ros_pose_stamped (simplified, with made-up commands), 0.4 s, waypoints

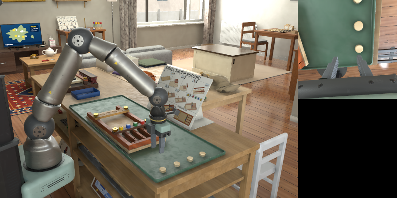R 342 -365 98, 0 0 -100, -29 -96 0, 44. Base. Camera -511 -1002 693, 73 59 -34, 63 -78 0
pose: {position: {x: 0.3416, y: -0.3652, z: 0.0978}, orientation: {x: -0.989, y: 0.146, z: -0.001, w: 0.001}}
gripper: {position: 0.0439}
base: {forward: 0.0000, left: 0.0000, turn_left: 0.000}

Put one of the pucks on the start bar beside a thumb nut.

pose: {position: {x: 0.3298, y: -0.4029, z: 0.0625}, orientation: {x: -0.988, y: 0.152, z: 0.001, w: 0.000}}
base: {forward: 0.0002, left: 0.0004, turn_left: 0.000}
